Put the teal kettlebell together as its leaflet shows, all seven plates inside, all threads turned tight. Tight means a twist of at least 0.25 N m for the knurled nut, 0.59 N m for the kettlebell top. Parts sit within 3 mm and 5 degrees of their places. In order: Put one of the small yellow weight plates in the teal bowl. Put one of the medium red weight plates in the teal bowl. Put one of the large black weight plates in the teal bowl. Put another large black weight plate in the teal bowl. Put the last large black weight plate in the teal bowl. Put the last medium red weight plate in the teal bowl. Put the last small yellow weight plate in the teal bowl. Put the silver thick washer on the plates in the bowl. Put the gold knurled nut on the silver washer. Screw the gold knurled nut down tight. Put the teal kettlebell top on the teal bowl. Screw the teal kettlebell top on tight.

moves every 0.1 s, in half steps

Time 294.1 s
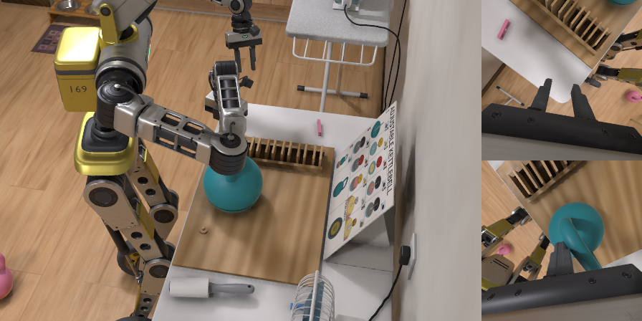C544 R490810602500600499587500450000e490759530 L502818690509593464403500475035e434758742

R588500470503474499500
R570500435502474496500
R538500414501474498500
R498500409500474500500
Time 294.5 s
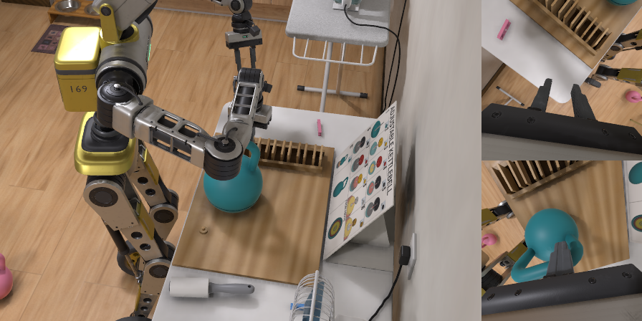C544 R504810590500600501595500469000e485757520 L503818690509593464403500475035e434758742

R461500414498474499500
R432500437498474499500
R412500470500474500500
R409500511499474502500
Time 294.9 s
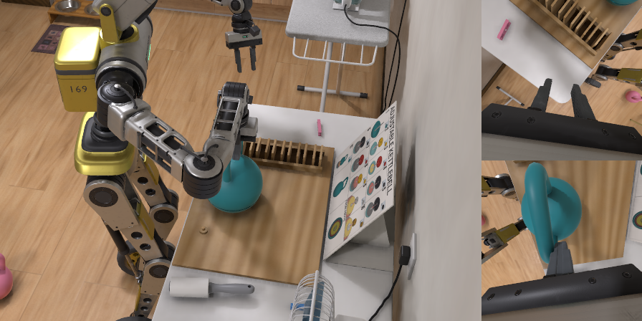C544 R492810577501600501599499488000e475756507 L503818690509593464403500475035e434758742

R415502546498474504500
R445502575499474502500
R479500591499474502500e567502592
R518500591500474500500
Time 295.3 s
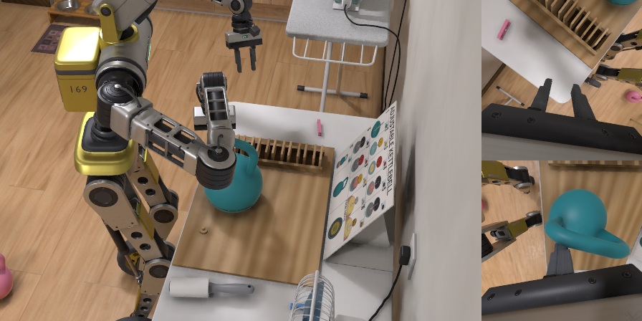C544 R480810591500600500600500508000e485758519 L503818689509593465403500475035e434758742

R553498575500474500500
R579498544502474501500
R593498513503474499500
R590498475503474499500
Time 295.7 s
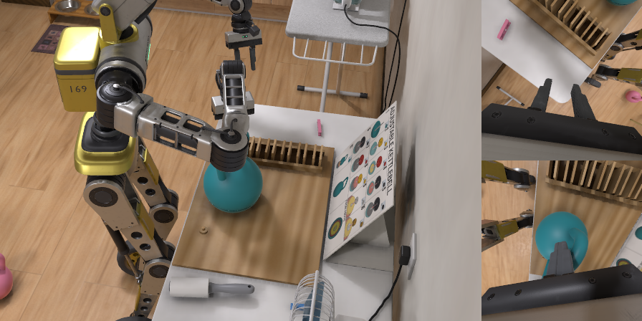C544 R494810601500600500596500527000e490757529 L503818690509593464403500475035e434758742

R570500440501474498500
R538500414501476498500
R507500404499476497500
R463500415498474499500
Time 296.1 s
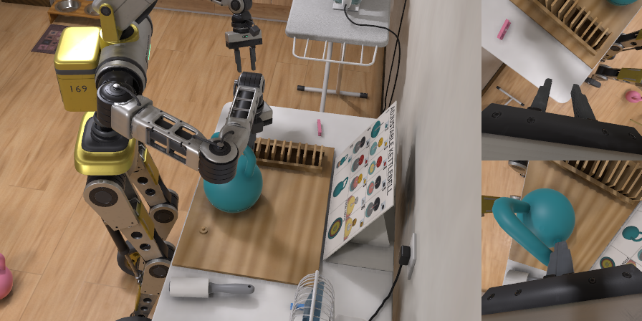C544 R503810585500600500589500545000e483756516 L503818690509593464403500475035e434758742

R432500437500474500500
R412500470499474502500
R409500506499474502500
R420502544497474501500
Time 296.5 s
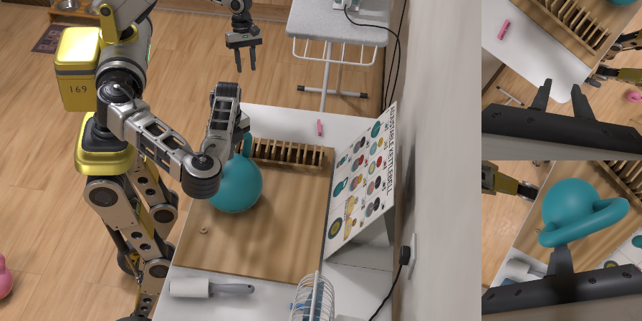C544 R487810578501600500578499562000e475756507 L503818689509593464403500475035e434758742

R441502573499474502500e555504563
R473502590501472503500
R515500592499474502500
R550500576501474503500
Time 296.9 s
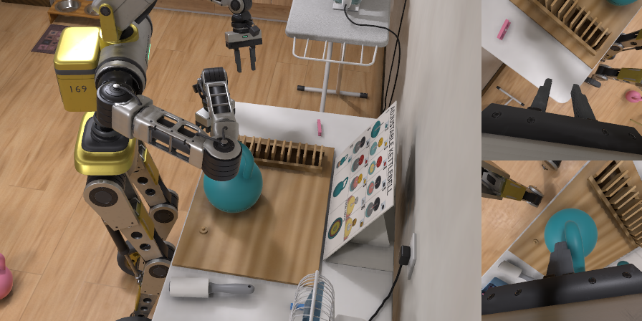C544 R481810595500600499565501576000e487757524 L503818689509593465403500475035e434758742

R578498554502474501500
R589498515503474499500
R584500483503474499500
R567500463501476498500
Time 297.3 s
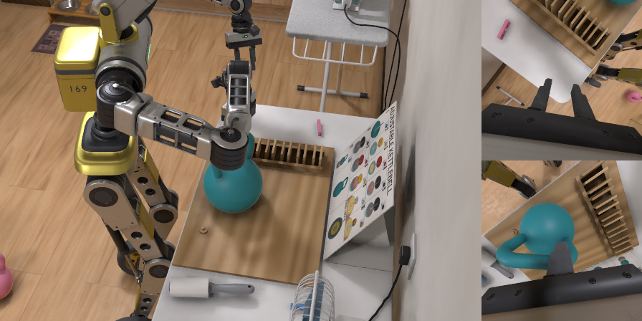C544 R498810600500600500548500588000e490756528 L502818690509593464403500475035e434758742

R545500458501474498500
R524500463501474498500
R512496473498476499500
R504476488498486499500
